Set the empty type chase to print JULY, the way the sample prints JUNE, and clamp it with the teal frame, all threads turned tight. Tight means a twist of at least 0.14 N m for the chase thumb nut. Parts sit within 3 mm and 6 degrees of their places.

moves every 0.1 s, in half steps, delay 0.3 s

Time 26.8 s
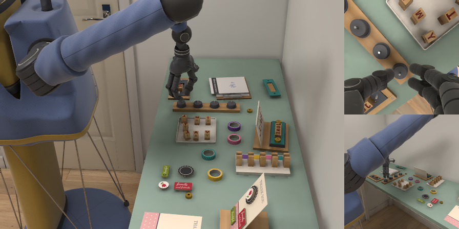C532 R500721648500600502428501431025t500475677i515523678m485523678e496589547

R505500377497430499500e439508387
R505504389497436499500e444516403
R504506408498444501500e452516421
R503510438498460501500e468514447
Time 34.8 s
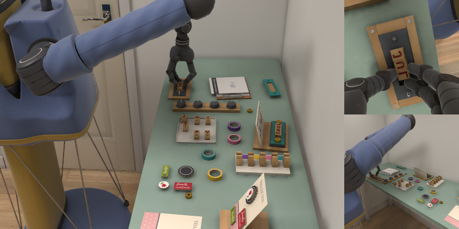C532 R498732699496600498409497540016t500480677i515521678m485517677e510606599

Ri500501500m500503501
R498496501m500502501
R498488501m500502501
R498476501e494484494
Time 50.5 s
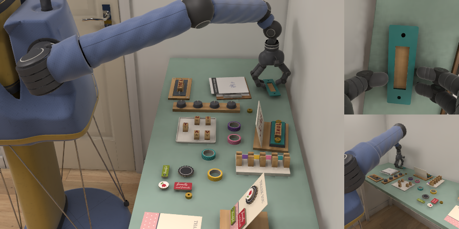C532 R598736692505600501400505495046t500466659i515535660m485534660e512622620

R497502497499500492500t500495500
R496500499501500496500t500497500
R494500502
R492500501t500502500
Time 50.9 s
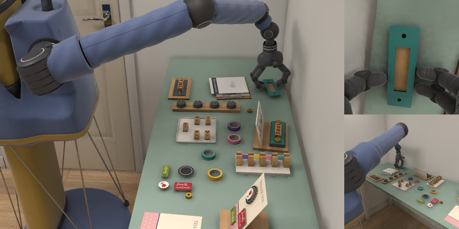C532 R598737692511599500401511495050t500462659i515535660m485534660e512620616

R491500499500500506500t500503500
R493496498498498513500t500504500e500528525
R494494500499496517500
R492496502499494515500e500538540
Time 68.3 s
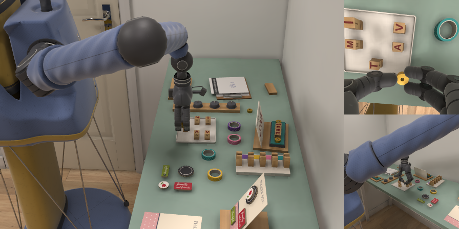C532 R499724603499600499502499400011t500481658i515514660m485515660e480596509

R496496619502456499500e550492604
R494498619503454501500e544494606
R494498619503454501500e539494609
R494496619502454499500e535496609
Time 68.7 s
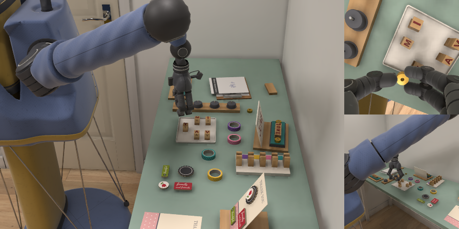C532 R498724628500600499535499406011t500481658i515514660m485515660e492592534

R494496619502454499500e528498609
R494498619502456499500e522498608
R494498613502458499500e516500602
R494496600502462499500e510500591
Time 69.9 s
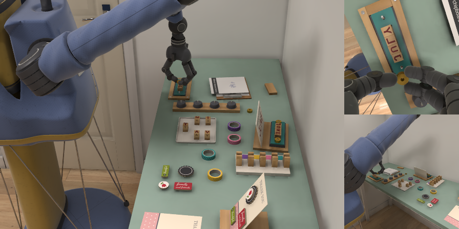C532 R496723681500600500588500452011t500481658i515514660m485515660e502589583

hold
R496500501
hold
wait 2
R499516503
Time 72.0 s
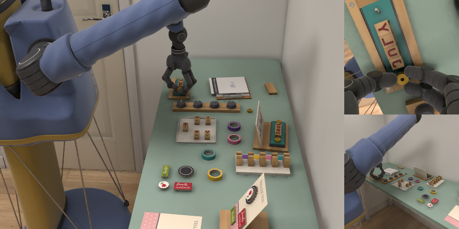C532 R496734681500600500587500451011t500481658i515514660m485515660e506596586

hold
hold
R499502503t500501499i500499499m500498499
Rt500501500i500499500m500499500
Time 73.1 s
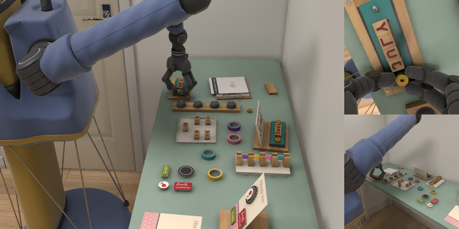C532 R496736682500600500587500451018t500477659i515517659m485518660e507598586

hold
hold
hold
R501498489500490500500
R507498470500474500500
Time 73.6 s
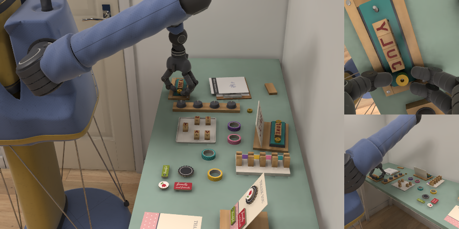C532 R496736682500600500587500451030t500473658i515525660m485525660e507598586

R510498474500466500500e493486477
R512498498500466500500
R514498523499476498500
R518498536
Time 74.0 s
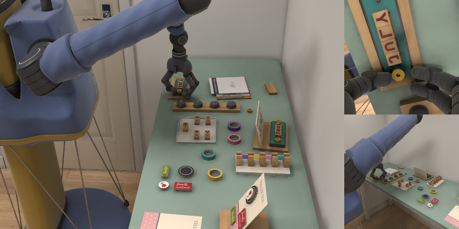C532 R497736678500600500593500462030t500473659i515525660m485525660e506597584

R494498527500498500500
R451498503t500506498
R438498482t500505498
R469498470t500501499
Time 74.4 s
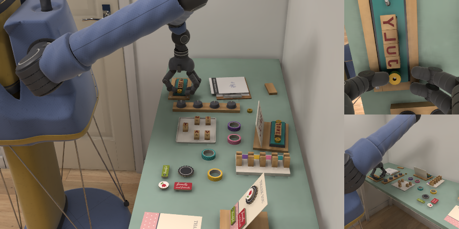C532 R498736682500600500597500476033t500470660i515525660m485525660e505595587

R483498466t500500501
R460500467t500499501i500493499
R482498483i500492498
R549498508i500492498e501502497
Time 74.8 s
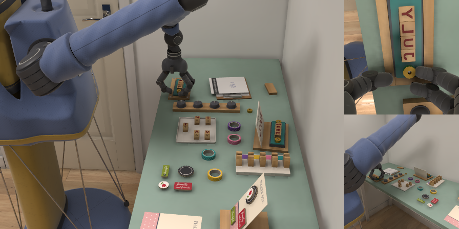C532 R491736677500600501597500476032t500474658i515531661m485525660e505595583

R581500524
R551500528i500499500
R514500531i500502501
R512496536
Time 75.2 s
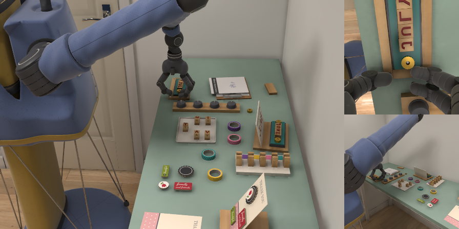C532 R497736676500600500597500476029t500473659i515523659m485525660e505595582

R492498528t500504498
R449498506t500507497
R438498482t500506498
R469496470t500501500
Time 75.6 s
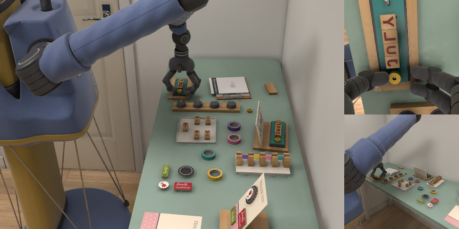C532 R498736682500600500597500476033t500469660i515525660m485525660e506596587

R483498466
R460500467i500493497
R481500481i500492497
R548500506t500499500i500491496e501502496
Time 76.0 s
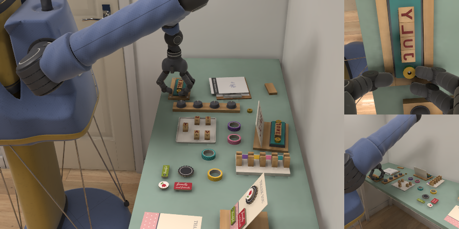C532 R491736677500600501597500476032t500474658i515531662m485525660e505595584

R581498523i500494498
R549498528i500498499
R514498531i500502501
R512498538
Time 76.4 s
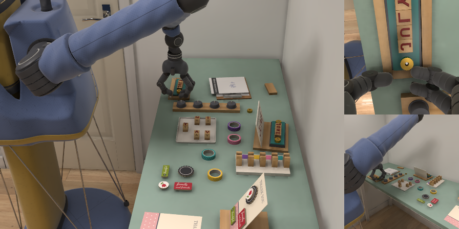C532 R497736676500600500597500476029t500473658i515523659m485525660e505595582

R492498528
R449500504t500507499i500502501
R437498480t500506499
R471496469t500502500
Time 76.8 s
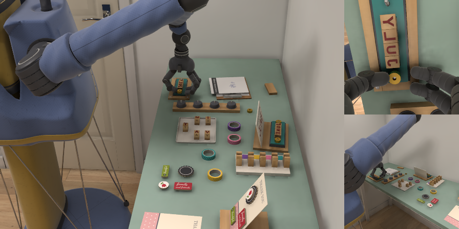C532 R499736682500600500597500476033t500469659i515525659m485525660e506596587

R483498466t500499500i500497499
R460500467i500493498
R479500481i500492498
R549498508e499502498
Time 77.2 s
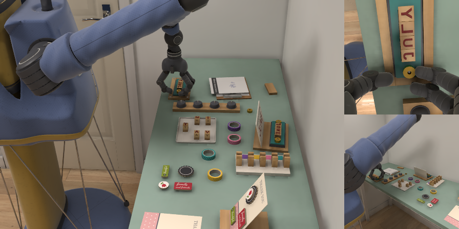C532 R491736677500600501597500476031t500474659i515531662m485525660e505595583

R581498524i500495498
R551498528i500498499
R516500531i500501500
R512498536i500503501
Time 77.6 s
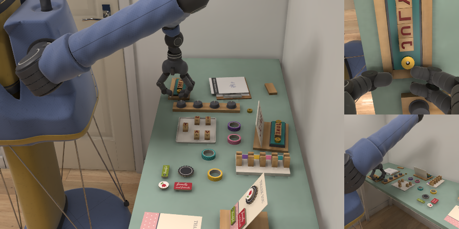C532 R495736676500600500597500476029t500473659i515524660m485525660e505595582

R492498528t500504499
R449498506t500507498
R438498482t500506498
R471498469t500501499
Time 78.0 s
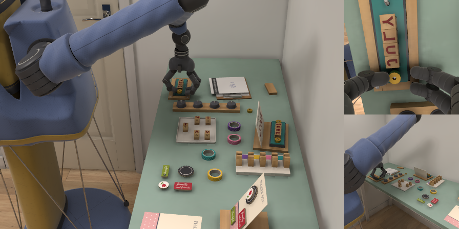C532 R499736682500600500597500476035t500468660i515524660m485525660e506596586

R483498466t500499500
R460500467i500493498
R479498481i500493498
R548498506i500492497e501502496
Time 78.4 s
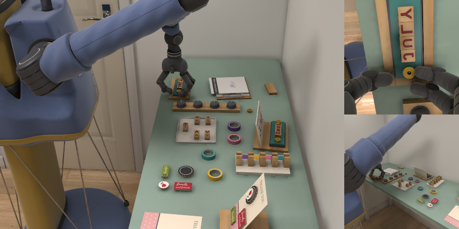C532 R491736677500600500597500476032t500474658i515531661m485525660e506595583

R581498524i500495498
R551500530
R511500528i500501501
R501498529i500502501
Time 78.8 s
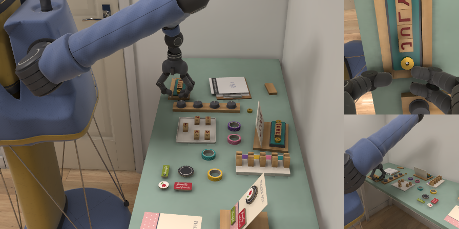C532 R497736676500600500597500476029t500473658i515524659m485525660e505595582

R502500525t500504499
hold
Rt500505499
Ri500501500
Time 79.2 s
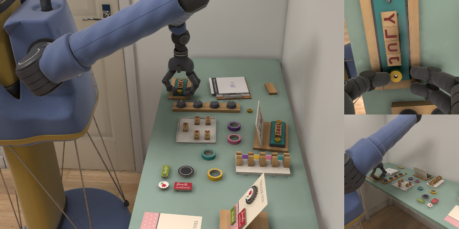C532 R498736681500600500597500476032t500470659i515524660m485525660e506596586

Rt500505499
R483498499t500506499
R450498495
R447498485t500504499
R476498476t500499500
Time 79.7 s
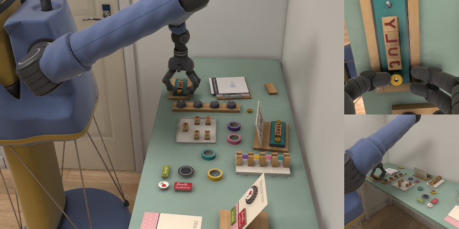C532 R498736682500600500597500476032t500471659i515525660m485525660e506596587

R484498469t500497500
R460498467i500493498
R481498479i500492498e497496484
R548498506i500491497e501502496
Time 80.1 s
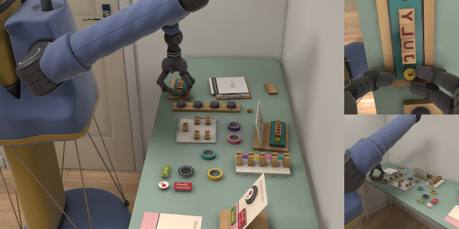C532 R492736679500600500597500476030t500476658i515532661m485525660e506595585

R579498525i500494498
R551502530i500498500
R516500531i500501501
R514496537i500503501
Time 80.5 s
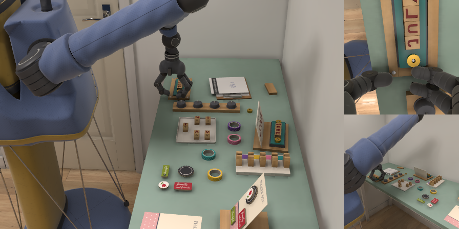C532 R492735675500600501597500476029t500473658i515525659m485525660e505594582

R492500528i500503501
R449500504t500506499
R437500480t500505499
R469496468t500501500
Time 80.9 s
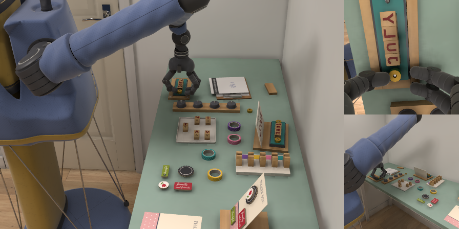C532 R499735682500600500597501476034t500468659i515524660m485525660e506596587

R483498466
R460500467i500493498e495494478
R479498481t500499500i500493497e496496489
R548498506i500492497e503506495
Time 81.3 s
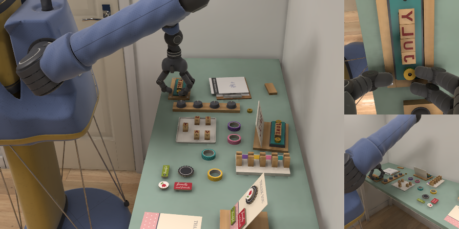C532 R492736678500600500597500476032t500474658i515531662m485525660e506595583

R581500524i500495498
R551500530i500498500
R511498528i500501501
R501496529i500502501
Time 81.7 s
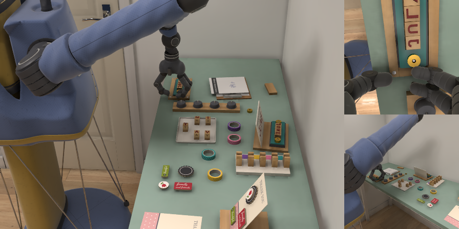C532 R495736676500600500597500476029t500473658i515524659m485525660e506595582

R501498523t500504499i500503501
R502498514
Rt500504499
Rt500505499
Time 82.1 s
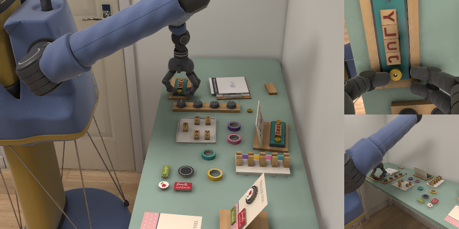C532 R498736681500600500597500476032t500470659i515524659m485525660e506596586

hold
R483500499
R450500495t500506498
R445498486
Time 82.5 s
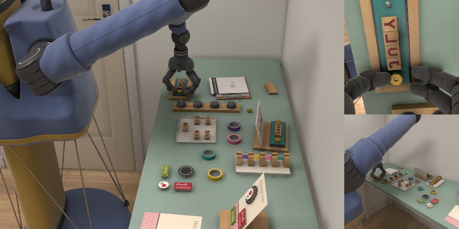C532 R498736682500600500597500476032t500471659i515526660m485525660e506596587

R476496476t500499500
R485498467t500497501i500495499
R462500466i500492498
R481498481i500492498
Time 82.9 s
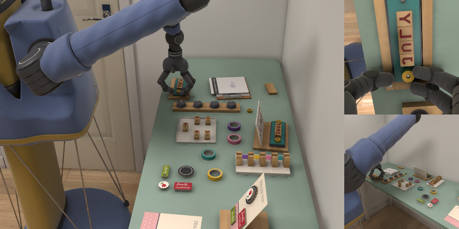C532 R491736680500600500597500476030t500476658i515532662m485525660e506595585

R548498506i500491497e499502496
R579498525i500494498
R551500530i500498499
R516498531i500502501
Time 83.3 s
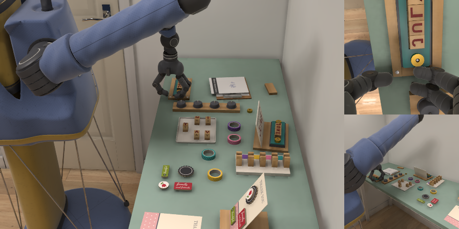C532 R489736674500600501597500476029t500473659i515525660m485525660e506595581

R514498537i500503501
R500500532i500503501
R470500518t500506498
R454500494t500506498
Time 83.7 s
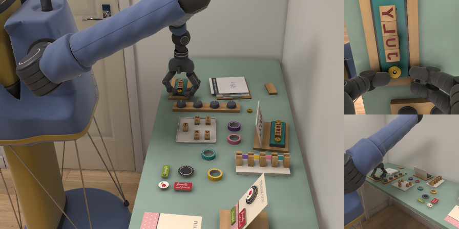C532 R499735680499600500597501476033t500469660i515523659m485525660e506596586

R462498472t500502499
R468496464t500499500
R458498467
R478500465
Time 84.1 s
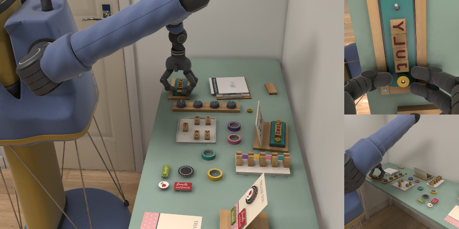C532 R494736682500600500597500476029t500474658i515525660m485525660e506596586

R527500460i500491498e498498454
R546500492i500493498
R520498557i500498499
R488500575i500500501
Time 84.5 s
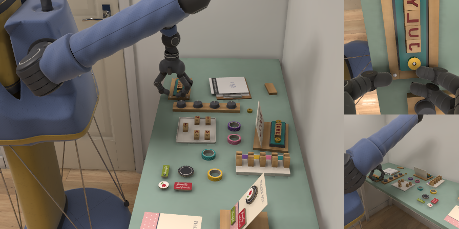C532 R490736674500600501597500476032t500473658i515528661m485525660e505595579

R478498530i500501500
R472496478
R461496462
R479500461i500495499
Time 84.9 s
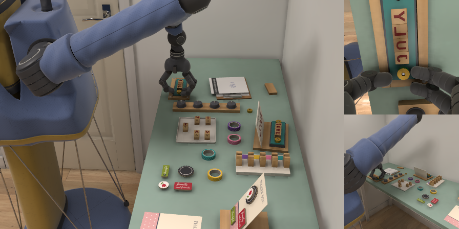C532 R494736681499600500597501476030t500473658i515525660m485525660e506596587

R528500457i500490498
R546500492i500492498
R520498557i500498499e502504552
R488500575i500501500
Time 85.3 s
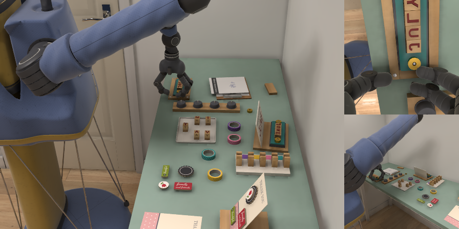C532 R490736674500600501597500476032t500473658i515528661m485525660e506596579

R478498528
R472496478
R460496460
R478500459i500496499
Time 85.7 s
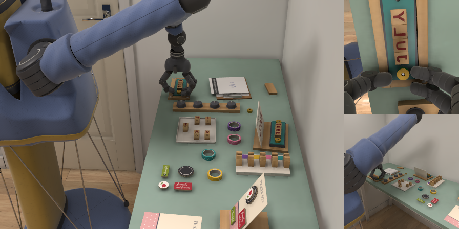C532 R494736681499600500597501476030t500473658i515525659m485525660e506596587

R528502455i500490498
R546500492
R520498557i500498500
R488498575e502502573
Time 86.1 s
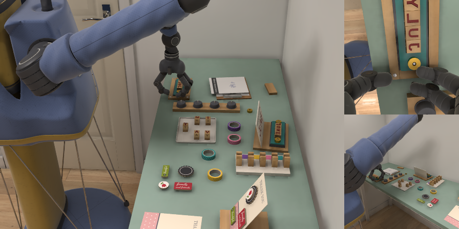C532 R490736674500600501597500476032t500473658i515529660m485525660e506595579

R478498528
R472496478
R460498460
R478500459
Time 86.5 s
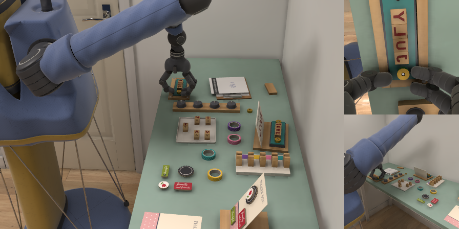C532 R494736681499600500597501476030t500473658i515525660m485525660e506596587

R526500456i500490497
R551500475498494501500i500493498
R531500513498486501500i500498499
R506500544500482500500i500500501
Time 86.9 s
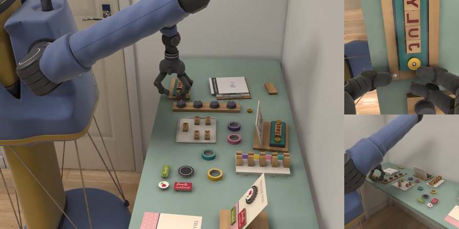C532 R490736674500600501597500476032t500473658i515528661m485525660e505595579

R495498550499482498500
R496498533499488498500
R497498516500494500500i500501500
hold
